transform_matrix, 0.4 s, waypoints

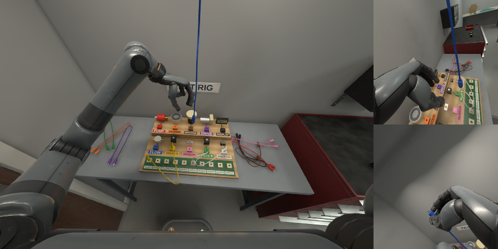R 476 -17 832, 23 91 -34, 97 -24 0, 7, tips 17 33 123, 24 58 124, 6 56 124, -14 43 56. L 513 12 323, -28 -20 -94, -58 81 0, 37, tips 17 -20 123, 26 -73 125, 6 -73 125, -13 -40 67. Base. Head 0 49. Camera 129 0 642, 66 0 -75, 0 -100 0
right matrix: 0.085 0.970 0.227 0.476 0.333 -0.242 0.911 -0.017 0.939 -0.002 -0.344 0.832; gripper: 0.007; thumb: 0.017 0.033 0.123; index: 0.024 0.058 0.124; middle: 0.006 0.056 0.124; ring: -0.014 0.043 0.056
left matrix: -0.761 -0.585 -0.280 0.513 -0.551 0.811 -0.197 0.012 0.342 0.004 -0.940 0.323; gripper: 0.037; thumb: 0.017 -0.020 0.123; index: 0.026 -0.073 0.125; middle: 0.006 -0.073 0.125; ring: -0.013 -0.040 0.067
base: 0.000 0.000 0.000
head: 0.000 0.848

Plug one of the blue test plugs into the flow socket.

right matrix: 0.085 0.970 0.227 0.476 0.333 -0.243 0.911 -0.017 0.939 -0.001 -0.344 0.832; gripper: 0.000; thumb: 0.019 0.046 0.119; index: 0.024 0.051 0.121; middle: 0.006 0.050 0.122
left matrix: -0.761 -0.584 -0.281 0.490 -0.550 0.812 -0.198 -0.003 0.344 0.004 -0.939 0.317; gripper: 0.036; index: 0.025 -0.073 0.125; ring: -0.013 -0.041 0.067
